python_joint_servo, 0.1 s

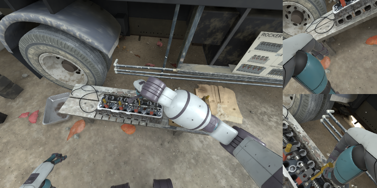R joints 62 31 -48 126 13 -87 45, 634 -35 624, 5 0 -100, 98 21 5, 0, tips 24 45 152, 25 74 154, 9 56 79. L joints -28 31 25 135 30 -37 10, 282 423 493, 0 0 -100, -100 0 0, 119, tips 21 13 152, 30 -130 154, 6 -130 154. Torso joints 253. Base. Head -6 55. Camera 257 -7 1189, 57 -6 -82, -10 -100 0
right.servo_j([1.087, 0.548, -0.831, 2.199, 0.230, -1.517, 0.784])
right.gripper.move(0.000)
right.move_thumb(0.024, 0.045, 0.152)
right.move_index(0.025, 0.074, 0.154)
right.move_middle(0.009, 0.056, 0.079)
left.servo_j([-0.494, 0.536, 0.431, 2.354, 0.527, -0.652, 0.175])
left.gripper.move(0.119)
left.move_thumb(0.021, 0.013, 0.152)
left.move_index(0.030, -0.130, 0.154)
left.move_middle(0.006, -0.130, 0.154)
torso.move(0.253)
base.move(0.000, 0.000, 0.000)
head.move(-0.100, 0.965)

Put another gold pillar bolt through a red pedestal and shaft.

right.servo_j([1.096, 0.504, -0.852, 2.178, 0.212, -1.520, 0.778])
right.move_thumb(0.030, 0.079, 0.136)
right.move_index(0.030, 0.041, 0.138)
left.servo_j([-0.495, 0.536, 0.432, 2.354, 0.528, -0.650, 0.175])
